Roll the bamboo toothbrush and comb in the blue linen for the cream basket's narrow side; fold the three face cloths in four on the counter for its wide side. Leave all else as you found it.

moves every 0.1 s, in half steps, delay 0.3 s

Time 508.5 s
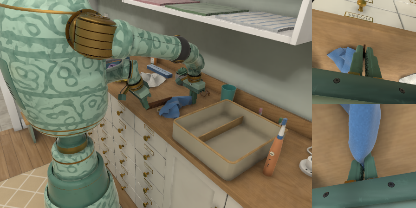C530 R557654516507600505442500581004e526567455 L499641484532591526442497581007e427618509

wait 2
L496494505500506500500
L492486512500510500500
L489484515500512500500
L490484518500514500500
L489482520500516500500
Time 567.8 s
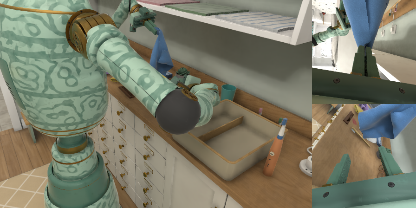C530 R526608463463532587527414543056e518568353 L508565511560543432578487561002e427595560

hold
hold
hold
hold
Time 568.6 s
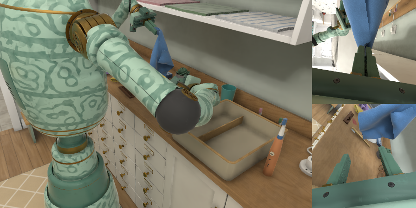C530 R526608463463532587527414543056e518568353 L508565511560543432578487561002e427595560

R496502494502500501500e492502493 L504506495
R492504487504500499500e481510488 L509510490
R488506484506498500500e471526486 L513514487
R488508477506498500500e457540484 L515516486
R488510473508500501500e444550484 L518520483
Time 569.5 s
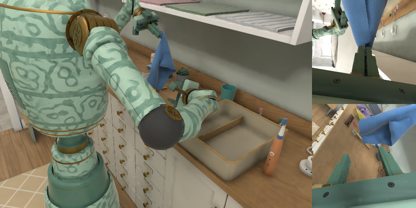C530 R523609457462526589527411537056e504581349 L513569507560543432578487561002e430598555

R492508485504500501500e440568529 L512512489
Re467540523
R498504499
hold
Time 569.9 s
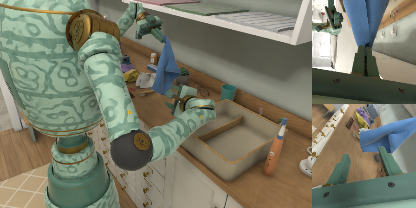C530 R521610452462522590526409533056e489597353 L516572504560543432578487561002e432599552

hold
hold
hold
hold
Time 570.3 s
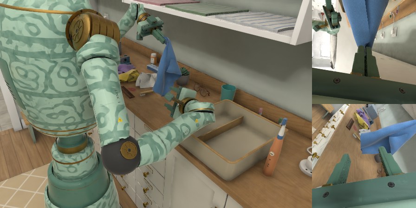C530 R520610451462521590527409533056e488598354 L517572504560542432578487561002e432599552

hold
hold
hold
hold
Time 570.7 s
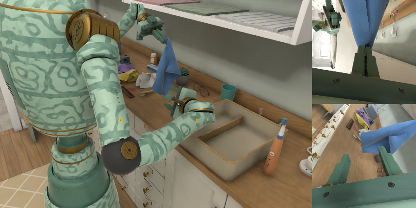C530 R520610451462521590527409533056e488598354 L517572504560542432578487561002e432599552

hold
hold
hold
hold
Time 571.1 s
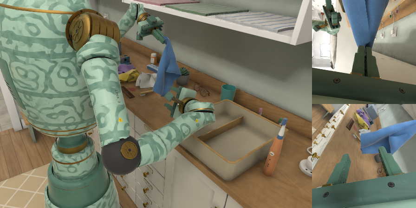C530 R520610451462521590527409533056e488598354 L517572504560542432578487561002e432599552

hold
hold
hold
hold
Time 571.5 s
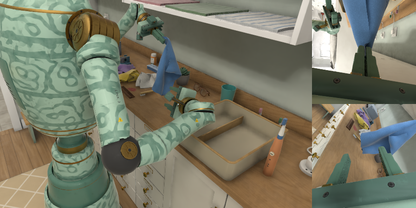C530 R520610451462521590527409533056e488598354 L517572504560542432578487561002e432599552

hold
hold
hold
R499494502496498492497
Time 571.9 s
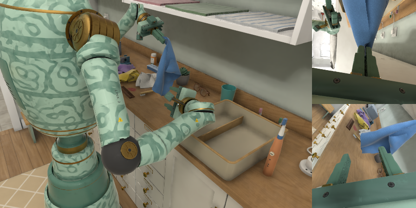C530 R520610451462521590527409533056e488598354 L517572504560542432578487561002e432599552

R499488504494498487500
R499484504492496485500
R499482504490496484500
R500482506489496482500
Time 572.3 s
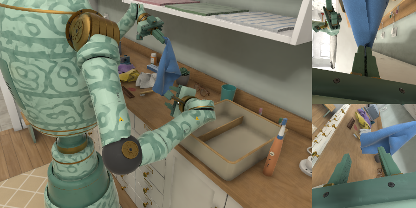C530 R520609452462526589522409535053e489597353 L517572504560542432578487561002e432599552

R501480511489494482495
R500478513488494479500
R501476515487494475500
R501474517485492474500
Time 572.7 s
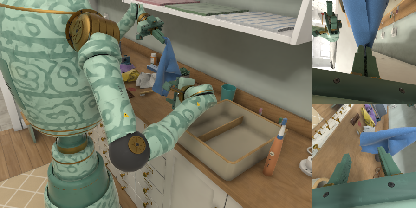C530 R520604453463537585508410543048e495592352 L517572504560542432578487561002e432599552

R501472521483492474495
R502472526484492472500e563460514
R504472527483492469497e566460523
R503472528483492467500
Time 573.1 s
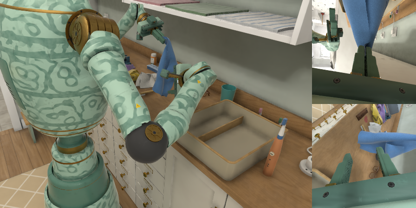C530 R521598457467553578489416553043e505585352 L517572504560543432578487561002e432599552

R503472528485492470500
R505474531485492470500
R506476533484492472497
R507478536485492474500
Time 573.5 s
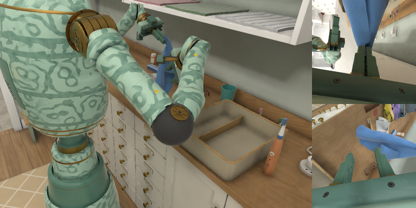C530 R522592464477570568467429562040e519577359 L517572504560543432578487561002e432599552

R507480538487494475500
R505482537487494477500
R503482535488494479500
R504486533491496482500
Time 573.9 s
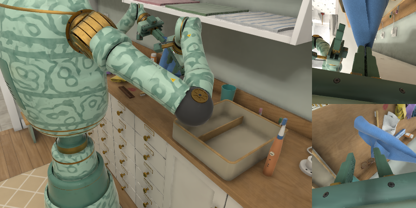C530 R523587471488581558450445567037e531574374 L517572504560543432578487561002e432599552

R505488531491496482497
R503490528490496484500
R503490524494496487500
R501496515497498491500
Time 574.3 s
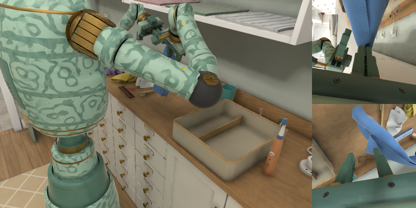C530 R525584479498586551440459569035e539570388 L517572504560543432578487561002e432599552

R499500504
hold
hold
hold
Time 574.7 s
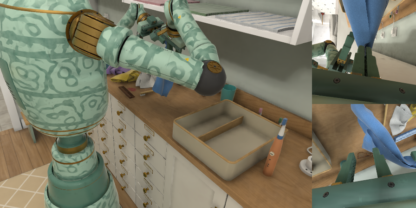C530 R525582482504588548437465569034e541567394 L517572504560542432578487561002e432599552

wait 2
R498506506505498504500
R498510514508496507500
R496516518511494510500
R496518520515494511500
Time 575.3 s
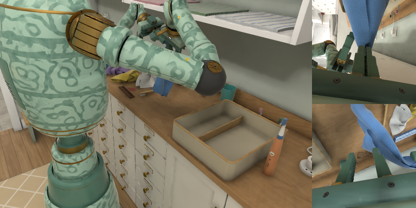C530 R525582482503588548436465569034e541568393 L517572504560542432578487561002e432599552

R496522518511496510500e488534498
R493524515506496506500
R494522513
R496518507
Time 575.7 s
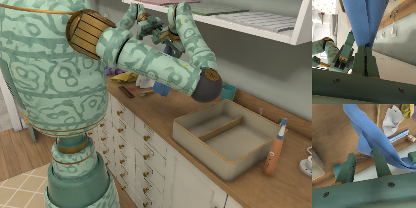C530 R524585486495583556437454562034e538575392 L517572504560543432578487561002e432599552

hold
R500504500
hold
hold
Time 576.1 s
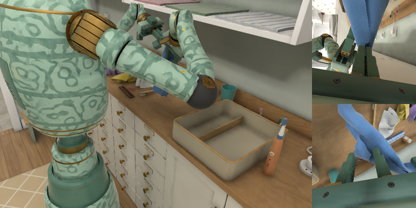C530 R523589489492582557437451561034e537577393 L517572504560542432578487561002e432599552

hold
R497506503
R498510506
R500514506
R500516506
R501518504
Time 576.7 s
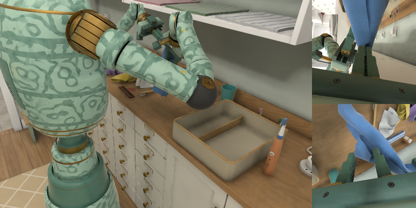C530 R523590489492582557437452561034e537578393 L517572504560542432578487561002e432599552

R503518503
R503516503
R503514503
hold
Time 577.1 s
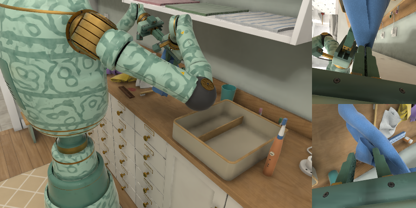C530 R524593490492582557437451561034e536579394 L517572504560542432578487561002e432599552

R500504500
hold
hold
hold
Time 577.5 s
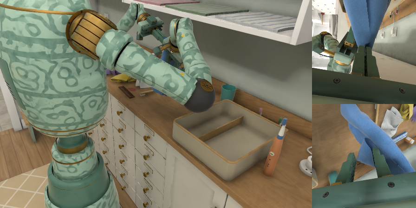C530 R524595491492582557437452561034e536580394 L517572504560542432578487561002e432599552

hold
hold
hold
hold
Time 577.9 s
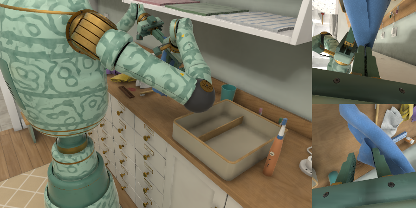C530 R524595491492582557437452561034e536580393 L517572504560542432578487561002e432599552

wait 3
R497500501500500500493
R497500503
R494500504500500500493
R494500504
R494500504500500500492
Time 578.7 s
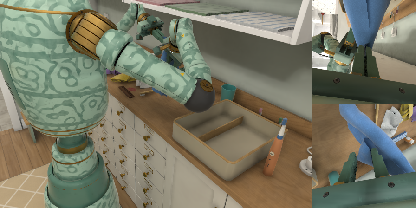C530 R524595491492582557437452561027e536580394 L517572504560542432578487561002e432599552

R494500504
R494500504500500500495
R494498504
R494498504500500500497
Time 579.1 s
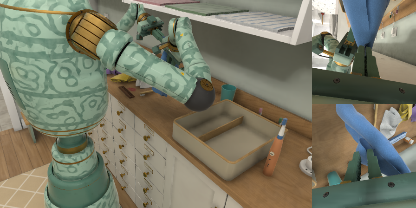C530 R523595492492582557437452561014e536580395 L517572504560542432578487561002e432599552

R494500504
R497502503500500500497
hold
hold
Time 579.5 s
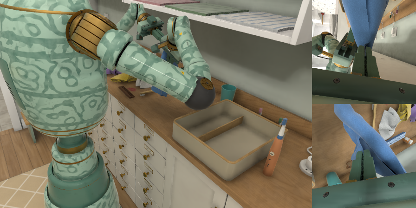C530 R522594493492582557437452561002e537580397 L517572504560542432578487561002e432599552

hold
hold
hold
hold
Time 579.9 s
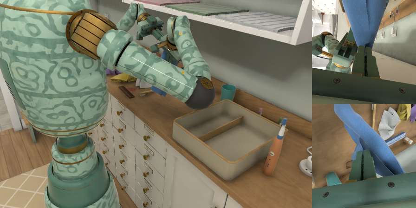C530 R522594494492582557437451561002e537580397 L517572504560542432578487561002e432599552

hold
hold
hold
hold
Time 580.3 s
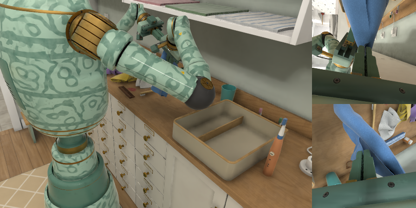C530 R522594494492582557437451561002e537580397 L517572504560542432578487561002e432599552

hold
hold
hold
hold
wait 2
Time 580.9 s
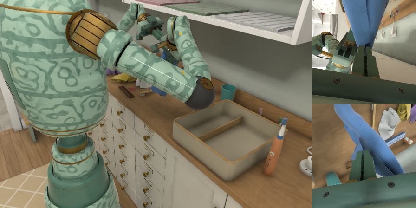C530 R522594494492582557437451561002e537580397 L517572504560542432578487561002e432599552

R501502498499504502500 L498504499
R502502494500508506500 L497504503
R505500491499512510500 L496502505501500503500
R505500491496512511500 L494502504
R507500492496514511500 L494504504503500503500
R505500491496516511500 L494504506
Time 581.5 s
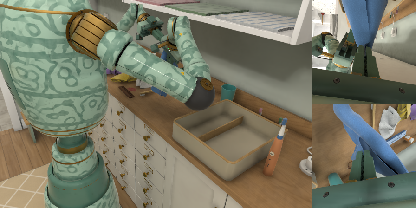C530 R522594493492582557442449564002e536580396 L517572504560543432578488561002e432599552

R506500489496516513500e498502499 L494502504501498503500
R505498491496514513500 L496502505501498503500
R505498491496516513500 L496504505503500503500
R505498491498516514500 L494504506503500503500
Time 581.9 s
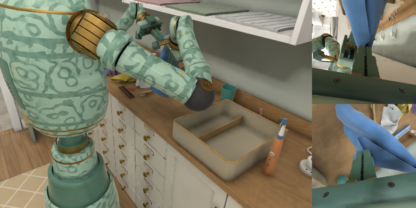C530 R524593491491582556455446571002e536581395 L515572505559545433578488562002e431598554

R507498492498516514500 L494504506
R505498491496516513500 L494504504501500503500
R505498491496516513500 L494504504501500503500
R505498491496518513500 L494502506503500503500
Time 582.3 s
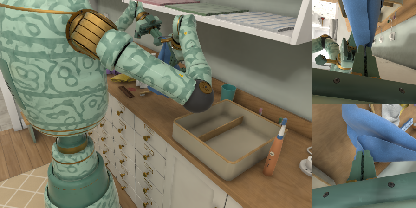C530 R525593489489583555469444577002e535581395 L515573507559548435578488562002e430597556

R505498491496518513500 L494502506503498503500
R505496491497518516500 L494504506503498503500
R504496493497518516500 L494504506501500503500
R504496493495518515500 L494502506501500503500
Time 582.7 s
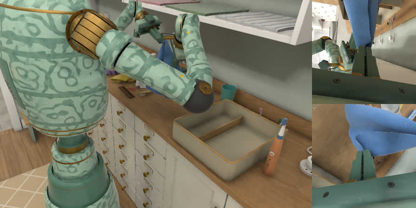C530 R527592487487583554486445582002e535581394 L513573508558550436578489562002e430596557

R504496493495518515500 L494502506503500503500
R504494493497520516500e501502504 L494504506503500503500
R504494493497520516500e500504506 L494504506501498503500
R504494493495518515500 L494504506501498503500
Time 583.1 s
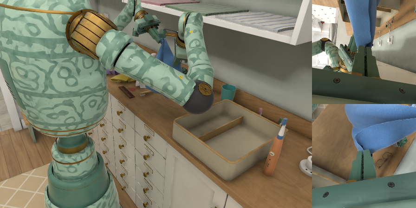C530 R528590486485583553504447584002e535581393 L512573510557552437578489562002e429594559

R504494493495518515500 L493502508503500503500
R504494493495518515500 L494502506503500503500
R502494494495516515500 L494504506503500505500e503492505
R502492494498516514500 L494504506e503492503
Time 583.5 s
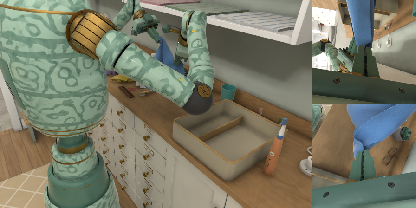C530 R529588484482583553522451584002e535582394 L511574511556555438578490562002e428593561

R504492495498516514500 L494504504501498503500
R502494494496516513500 L494504504501498503500
R502492494496516513500 L494504506503500503500
R503492497496516511500 L494502506
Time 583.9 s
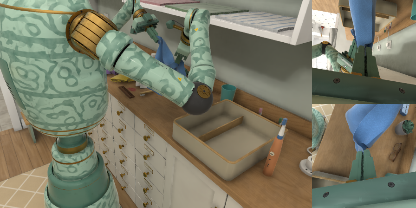C530 R530587483480582553538456582002e535582394 L510574513555557439578491562002e428592562

R503492497496516511500 L494502504501500503500
R501492496498514514500 L496504505501498503500
R502492494498514514500 L496504505501498503500
R502492494496514511500 L494502506503500503500
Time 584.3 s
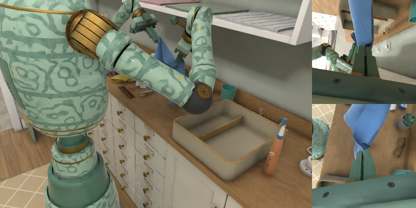C530 R531584482479582553551463578002e535582394 L509574514554559440578491562002e427591563

R501492496496514511500 L494502506
R501490498496514511500 L494504504501500503500
R501490496498514512500e503500511 L494504504
R501492496498514512500 L494502504501498503500
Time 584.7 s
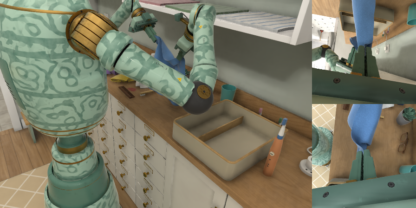C530 R531582481476581554562470572002e535582394 L508575515554561442578492563002e426590565

R501492496496514511500 L494502504
R503490499496514511500 L494504504503500503500
R501490498496514511500 L496504505
R501492498496514511500 L496502505
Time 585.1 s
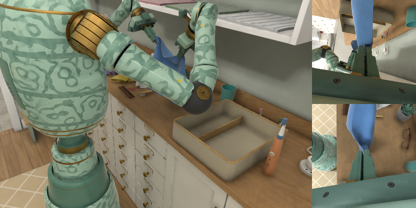C530 R532580480475580555572478566002e535583396 L507575516553562443577492563002e426589566

R501492498496514511500 L494502504501500503500
R501490498498512512500 L495504503
R501490498499512510500 L496504505501498503500
R501494498498510508500 L496502505
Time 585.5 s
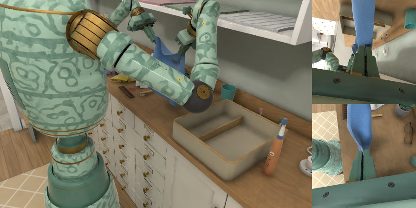C530 R532577480474579555580486558002e535582397 L506575518552564444577493563002e425588567

R501496498499506504500 L497502501502500501500
R499500497499502502500 L498502499
hold
hold
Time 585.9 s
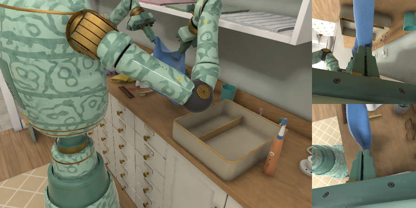C530 R532575480473578556585492552002e536582397 L505575518552565445577493563002e425587568

R500502500
hold
hold
hold
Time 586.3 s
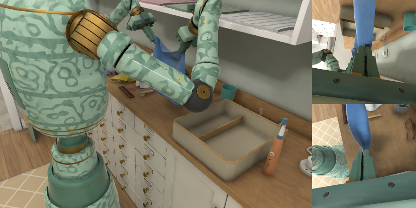C530 R532575480473578556585492552002e536582397 L505575518551565445577493563002e425587568

hold
hold
hold
hold
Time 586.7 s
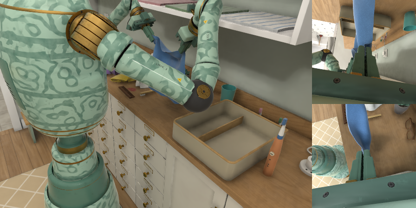C530 R532575480473578556585492552002e536582397 L505575518551565445577493563002e425587568

hold
hold
hold
hold
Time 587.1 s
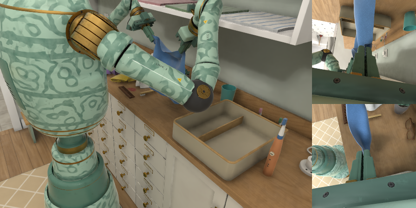C530 R532575480473578556585492552002e536582397 L505575518551565445577493563002e425587568

hold
hold
hold
hold
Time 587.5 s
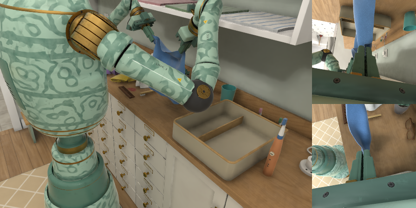C530 R532575480473578556585492552002e536582397 L505575518551565445577493563002e425587568

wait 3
R501502498 L497502501
R502502494 L497502503
R504502493 L496502505
R505502491 L494502506
R506502489 L494502506
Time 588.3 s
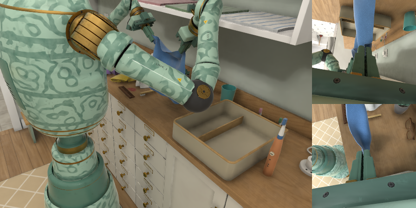C530 R533575480473578556585492552002e536582397 L505575519551565445577493563002e425587568

R506502489 L494502506
R506502489 L494502506
R505502491 L494502506
R505502491 L494502506
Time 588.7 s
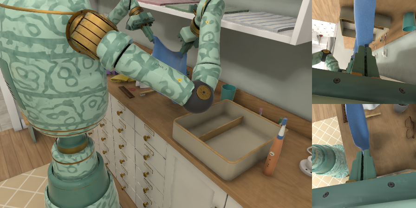C530 R534575477473578556585492552002e535582394 L504575520551565445577493563002e423587568

R505502491 L496502507
R504502493 L496502505
hold
hold
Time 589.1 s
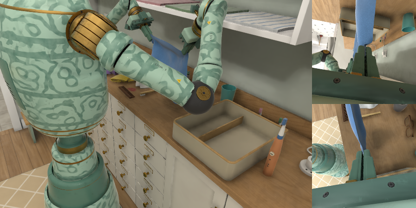C530 R535575476473578556585492552002e535581393 L503575521551565445577493563002e421587569

hold
hold
hold
hold
